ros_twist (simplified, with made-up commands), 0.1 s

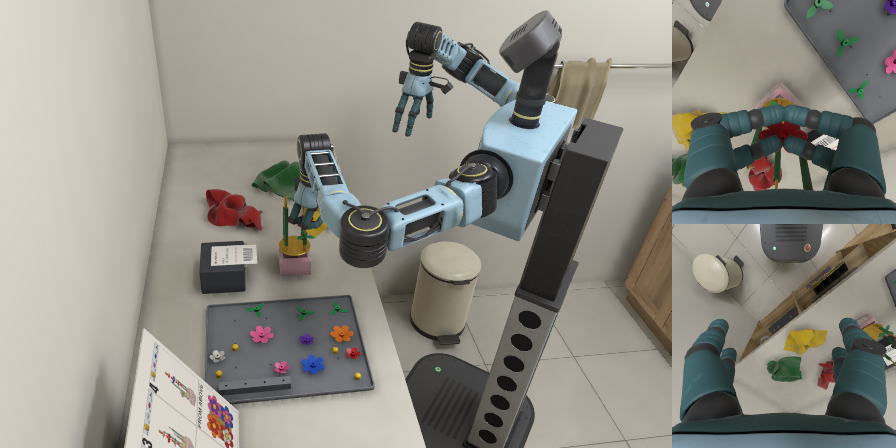R 345 -51 1189, 0 0 -100, 0 100 0, 112, tips 19 -66 131, 19 66 131, -19 66 131, -19 -66 131. L 433 296 1006, 0 0 -100, 6 100 0, 0, tips 19 6 108, 19 -5 107, -19 -10 109, -19 8 108. Base. Camera -180 1256 1855, 40 -70 -59, -85 -53 6

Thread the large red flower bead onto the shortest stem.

right_twist: {linear: {x: 0.000, y: 0.000, z: 0.000}, angular: {x: 0.00, y: 0.00, z: 0.00}}
right_gripper: {position: 0.112}
right_thumb: {thumb_x: 0.000, thumb_y: 0.000, thumb_z: 0.000}
right_index: {index_x: 0.000, index_y: 0.000, index_z: 0.000}
right_middle: {middle_x: 0.000, middle_y: 0.000, middle_z: 0.000}
right_ring: {ring_x: 0.000, ring_y: 0.000, ring_z: 0.000}
left_twist: {linear: {x: 0.001, y: -0.005, z: 0.000}, angular: {x: 0.00, y: -0.03, z: -0.04}}
left_gripper: {position: 0.000}
left_thumb: {thumb_x: 0.000, thumb_y: 0.000, thumb_z: 0.000}
left_index: {index_x: 0.000, index_y: 0.000, index_z: 0.000}
left_middle: {middle_x: 0.000, middle_y: 0.000, middle_z: 0.000}
left_ring: {ring_x: 0.000, ring_y: 0.000, ring_z: 0.000}
cmd_vel: {linear: {x: 0.000, y: 0.000}, angular: {z: 0.00}}
